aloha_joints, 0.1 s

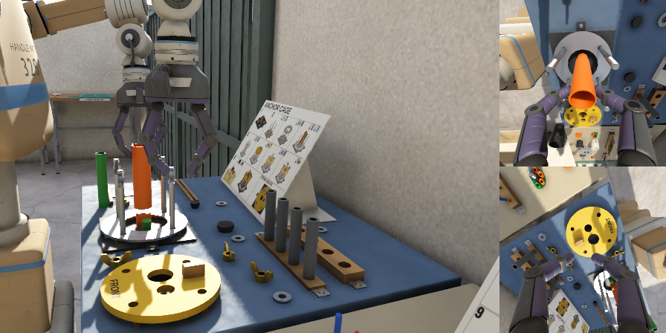R joints 135 44 -127 131 -67 20 21, 307 -300 221, 0 0 -100, -87 50 0, 26, tips 0 -22 146, 0 21 146. L joints 109 4 -101 113 -64 9 21, 294 22 181, 0 -18 -98, 100 0 0, 34, tips 0 25 146, 0 -25 146. Torso joints 548. Base. Camera 182 -869 367, 38 89 -24, 92 -38 3
[1.905, 0.075, -1.768, 1.973, -1.115, 0.164, 0.360, 0.27, 0.000, 0.025, 0.146, 0.000, -0.025, 0.146, 2.354, 0.762, -2.217, 2.284, -1.173, 0.351, 0.369, 0.21, 0.000, -0.022, 0.146, 0.000, 0.021, 0.146, 0.548, 0.000, 0.000, 0.000]

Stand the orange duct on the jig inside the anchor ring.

[1.893, 0.072, -1.778, 1.967, -1.111, 0.151, 0.352, 0.15, 0.000, 0.009, 0.140, 0.000, -0.002, 0.138, 2.353, 0.762, -2.217, 2.284, -1.173, 0.351, 0.368, 0.21, 0.000, -0.022, 0.146, 0.000, 0.021, 0.146, 0.548, 0.000, 0.000, 0.000]
